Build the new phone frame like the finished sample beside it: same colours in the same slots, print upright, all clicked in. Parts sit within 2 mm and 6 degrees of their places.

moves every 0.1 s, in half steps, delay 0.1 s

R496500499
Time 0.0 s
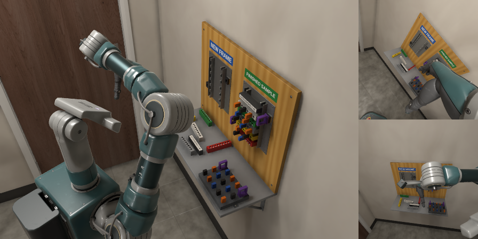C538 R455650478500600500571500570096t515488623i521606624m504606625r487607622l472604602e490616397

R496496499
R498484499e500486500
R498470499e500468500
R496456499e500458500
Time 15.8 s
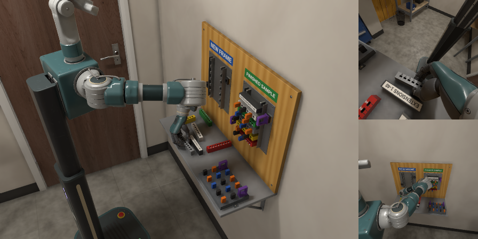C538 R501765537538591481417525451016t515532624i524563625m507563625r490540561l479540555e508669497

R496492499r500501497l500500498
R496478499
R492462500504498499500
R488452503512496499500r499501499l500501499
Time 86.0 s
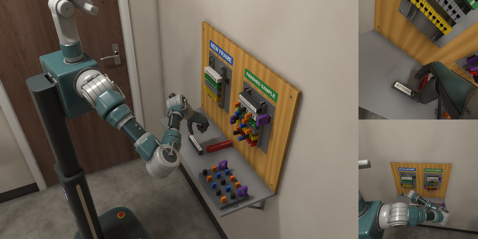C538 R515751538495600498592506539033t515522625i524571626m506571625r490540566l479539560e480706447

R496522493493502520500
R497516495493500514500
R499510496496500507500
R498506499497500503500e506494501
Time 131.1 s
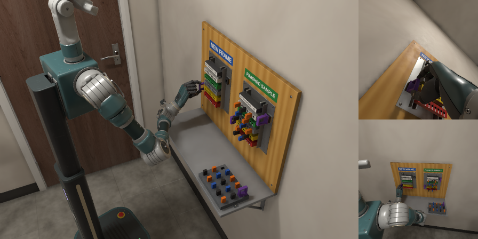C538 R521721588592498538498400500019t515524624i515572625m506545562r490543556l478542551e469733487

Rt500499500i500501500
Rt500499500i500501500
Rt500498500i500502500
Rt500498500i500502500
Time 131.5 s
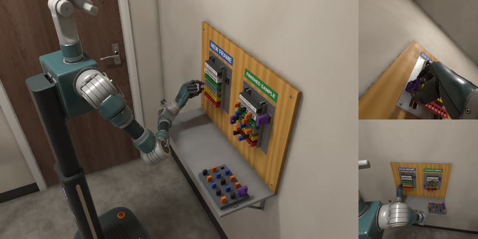C538 R521721588592498538498400500022t515523624i515574625m506545562r490543556l478542551e470733488

Rt500494500i500505500m500499502r500499501l500499501
Ri500503500m500499506r500499502
Rm500500507r500498506l500499504
Rm500500506r500499504l501497505
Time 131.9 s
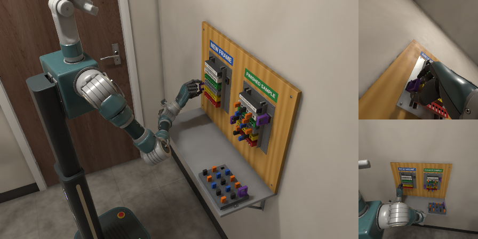C538 R522721588592498538498400500028t515518624i515578625m506544565r490542557l478541551e470733488

Rm500500506r500499506l501498506
R487500497m500499505r500499505l501500503
R478500493t500503500i500498500r500499505l501500504
R475496490500500502500t500509500i500492500
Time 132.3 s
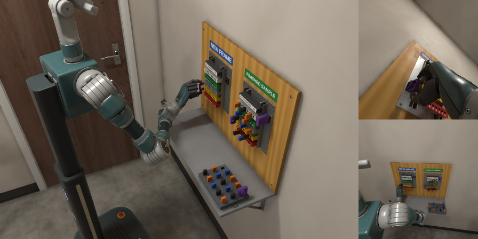C538 R521721588592498538498400500029t515516624i515578625m506544573r490541564l478539557e469733487

R479492491501500504500t500501500i500497500r500500501
R486494495t501505499i501495499m500500499r500500499l500500499
Rt500501500i500498500m500500501r500500499l500501500
R496498501t500503500i500497500
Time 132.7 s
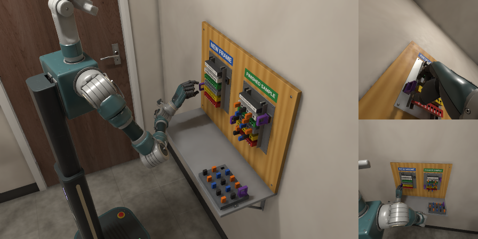C538 R517720586592500539500400500022t515521624i515573625m506543574r490540566l479539560e468734485

Rt500505501i500495501m500500501l500500501
Rt500509500i500490500
Rt500504499i500496499m500500499l500500499
Rt500501500i500499500l500500499
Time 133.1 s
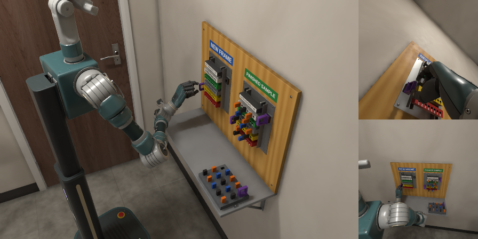C538 R517720586592500539500400500010t515529624i515565625m506543575r490540566l479539560e468734485

Rt500501500i500499500
Rt500505499i500494499
Rt500501500i500499500m500500501r500500501l500500501
Rt499500500i499500500
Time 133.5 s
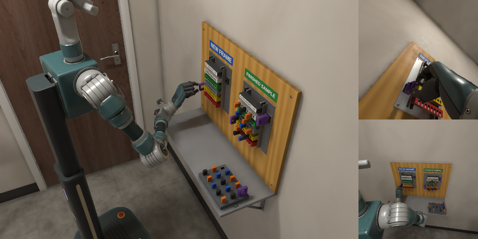C538 R517720586592500539500400500008t515530624i516563625m506543574r490540565l478539559e468734485

Rt500505499i500495499m500500499r500500499l501500499
Rt500500501i500499500m500501500r499500500l501500500
Rt500502500i500498500r499500500
Rt501507498i501494498m500500498r500501498l500500499
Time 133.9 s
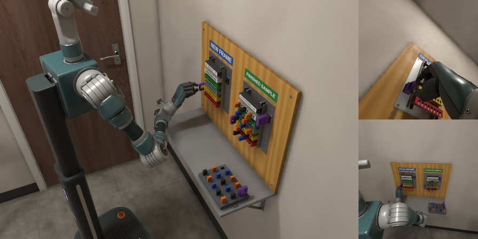C538 R517720586592500539500400500004t515533624i516560625m506544574r490540566l479539559e468734485

R498500500t500502500i500499500m500499500r501500500l500499500
R503500503t501507498i501495498m500500498r500500499l500500499
R508498506t500498501i500503501m500500501r500500501l500500501
R510498506t499496501i499504501r500500501
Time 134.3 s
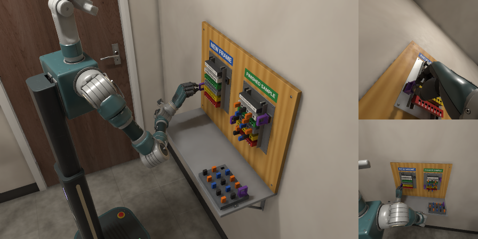C538 R518720587592500539500400500000t516538623i516556623m506543573r490540565l479539559e468734485

R512498505t499494502i499505502m500500502
R518500508t499493502i499506502
R523500509t499492502i499507502
R529500510500502500500t499490503i499508503
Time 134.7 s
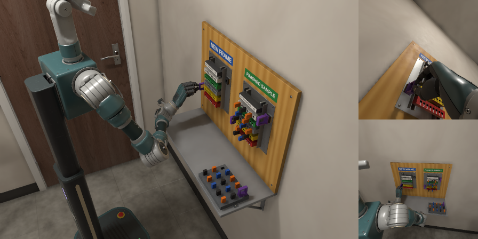C538 R518720587592499539500400500000t516538623i516557624m506543574r490540566l478539560e469734486

R531500511t499489503i498509503
Rt499488503i498510503
R532502513t499487503i498512503
Rt499486503i498513503
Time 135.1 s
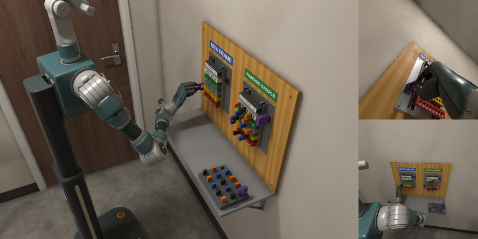C538 R518719587592499539500400499000t515537623i516556624m506544574r490540566l478539560e469733487

Rt499485503i498514503
Rt499484503i498515503
Rt498483503i497516503
R529502511t499482503i497517503
R518502506t499481504i497518504
R504502499t499477503i497522503
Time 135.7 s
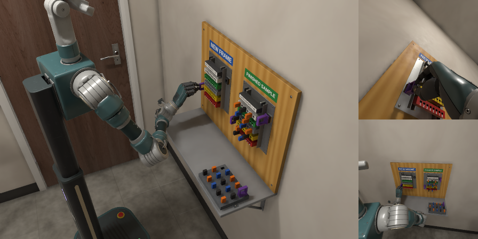C538 R518719587592499539499400499000t515537623i516556624m506544575r490540566l478539560e469733487

R487498489499504502500t499471502i497529502
R476494479496506509500t500478499i498533498
R473494474492508518500t500496499i500512498e483506473
R480494470488512526500t501506499i502495499e482506476
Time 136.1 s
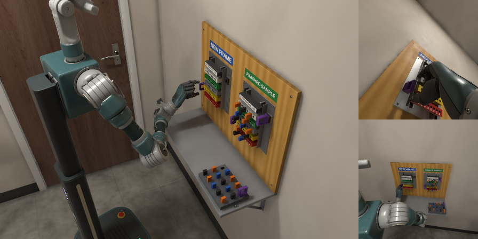C538 R517720585593503537503400501039t514510625i513585626m506544575r490540566l478539560e467734484

R492496465487514532500i502488500e480508478
R499498461488516534500e480508478
R505500453488514534500t500502500i500496500
R508500447489514533500
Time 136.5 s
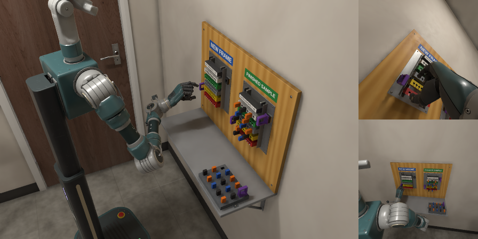C538 R515720577593527527525404508030t515515624i515579625m506544575r490540566l478539560e463736479

R512502438490514535500
R514504431490514535500
R516504422490512535500e505482452
R521506415492512537500e511474442
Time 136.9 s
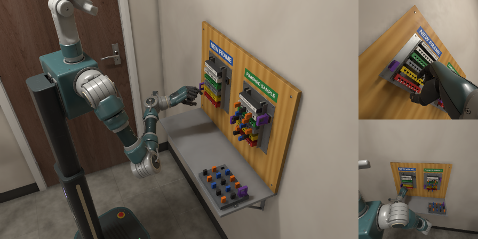C538 R517722564584552515550414512029t515516625i515577625m506544575r490540566l478539560e460736471

R527508407492510537500e513466433
R530510400494510536500e513458425
R531510396494508536500
R530512394494508534500
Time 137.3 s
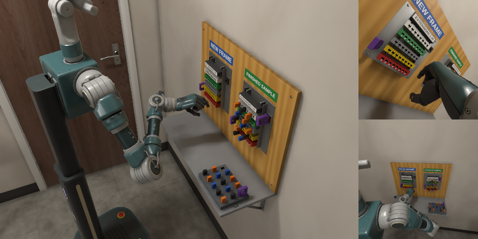C538 R523725543568573506572432511029t515516625i515577625m506544575r490540566l478539560e463728457

R532512394495506532500
R533512396497504532500e503404401
R535512395497502532500
R535514395497502530500
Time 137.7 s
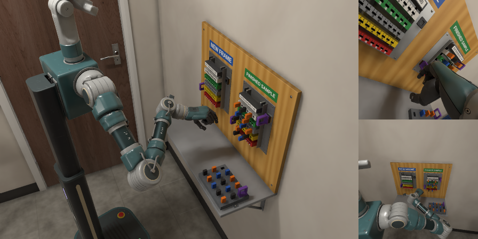C538 R530728520549587502587452510029t515516625i515577625m506544575r490540566l478539560e464712437

R535516397499500529500
R535514397498498527500
R539516396498496527500
R541518396498496525500
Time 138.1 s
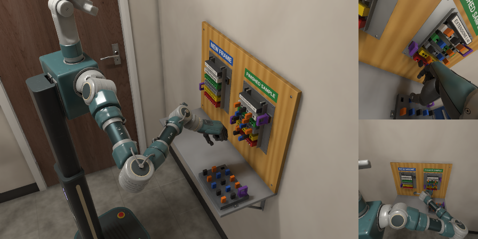C538 R537732498528596501595472512029t515516625i515577625m506544575r490540566l478539560e459693422

R543522397498492525500
R544526399498488525500
R545534403497484523500
R545538411497480523500
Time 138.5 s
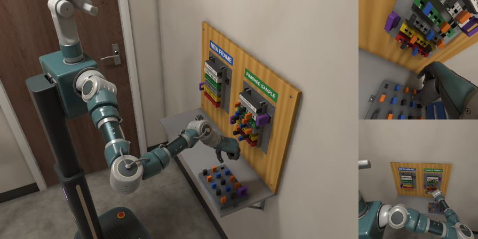C538 R547738473507600501598493520029t515516625i515577625m506544575r490540566l478539560e454687417

R541540431496478519500
R534538453497478513500
R524530472496482507500
R515520484497488505500e529476510
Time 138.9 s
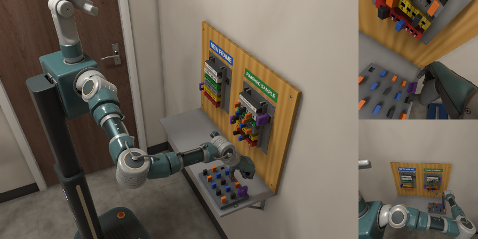C538 R555746461495600499594505533029t515516625i515577625m506544575r490540566l478539560e460682418

R506510492499494502500e522480507
R501506496498496500500
hold
hold
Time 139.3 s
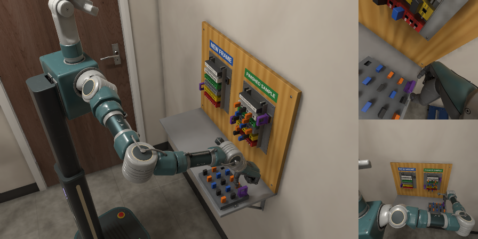C538 R557749458493600497592508539029t515516625i515577625m506544575r490540566l478539560e464678420

hold
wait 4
R495498503
hold
hold
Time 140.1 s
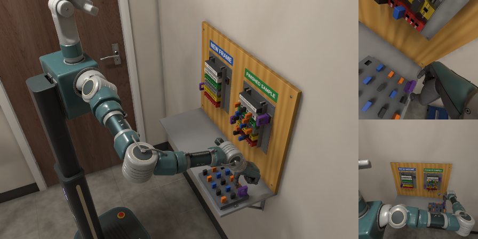C538 R557749458493600497592508539029t515516625i515577625m506544575r490540566l478539560e464678420

hold
R498508500
R499516502
R499522502
R497524503
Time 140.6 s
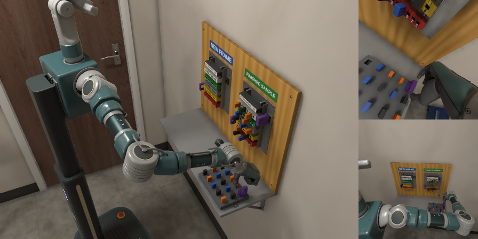C538 R557751458493600497592508539029t515516625i515577625m506544575r490540566l478539560e465677420

R496522501
R496518501
R496510501
hold
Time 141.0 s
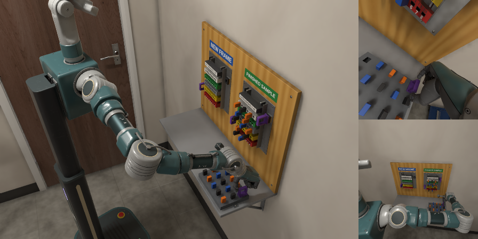C538 R558756458493600497592508539029t515516625i515577625m506544575r490540566l478539560e467676421

hold
Rt500502500i500498500
Rt500504500i500495500
Rt500504500
Rt500505500i500496500
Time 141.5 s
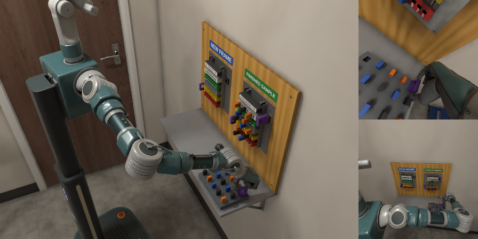C538 R558757458493600497592508539026t515518625i515575625m506544575r490540566l478539560e468676421

Rt500505500i500496500
Rt500505500i500496500
Rt500503499
Rt500510498i501490498m500500497r500500498l501500498
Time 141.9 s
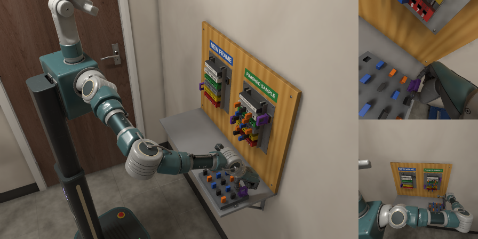C538 R558757458493600497592508539021t515522625i515572626m506544574r490540566l478539560e468676421

Rt501516496i502484496r500500497
Rt501517496i502483496m500500497l501500497
Rt501518496i502482496m500500497r500500497l501500497
Rm500500497r500500497
